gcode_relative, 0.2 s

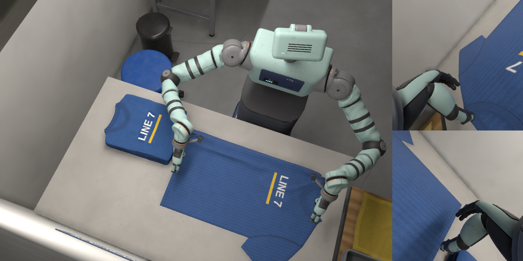R 585 -301 87, 0 0 -100, 100 0 0, 60, tips 13 3 105, 17 75 105, 4 76 106. L 577 307 88, 0 1 -100, -100 0 0, 61, tips 12 -3 104, 18 -76 105, 4 -76 105. Base. Camera 975 -47 1546, -36 -15 -92, -36 93 -2

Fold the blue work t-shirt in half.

T1 G91 G1 X27.3 Y0.0 Z-7.6 A0.0 B0.0 C0.0 S60.6
T2 G91 G1 X25.8 Y-0.1 Z-7.2 A0.0 B0.0 C0.0 S60.9
